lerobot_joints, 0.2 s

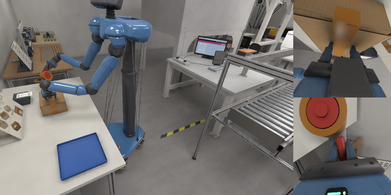R joints 52 27 81 33 -69 40, 560 -650 171, 75 -14 -65, 66 1 75, 26. L joints -21 27 77 32 -91 115, 562 -98 122, 0 -57 -82, 100 0 0, 56. Torso joints 682. Base. Camera 474 1246 870, -46 -71 -53, -86 51 6
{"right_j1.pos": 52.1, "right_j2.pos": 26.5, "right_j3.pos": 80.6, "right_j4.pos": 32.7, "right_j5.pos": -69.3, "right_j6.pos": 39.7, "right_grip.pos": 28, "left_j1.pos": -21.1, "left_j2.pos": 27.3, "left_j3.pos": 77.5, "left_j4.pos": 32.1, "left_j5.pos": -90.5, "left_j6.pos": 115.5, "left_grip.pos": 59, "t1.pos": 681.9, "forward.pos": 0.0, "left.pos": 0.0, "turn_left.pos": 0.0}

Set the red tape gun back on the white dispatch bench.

{"right_j1.pos": 51.1, "right_j2.pos": 26.7, "right_j3.pos": 78.0, "right_j4.pos": 27.7, "right_j5.pos": -70.1, "right_j6.pos": 56.5, "right_grip.pos": 0, "left_j1.pos": -16.2, "left_j2.pos": 23.8, "left_j3.pos": 82.3, "left_j4.pos": 32.8, "left_j5.pos": -94.3, "left_j6.pos": 112.0, "left_grip.pos": 60, "t1.pos": 681.8, "forward.pos": 0.0, "left.pos": 0.0, "turn_left.pos": 0.0}
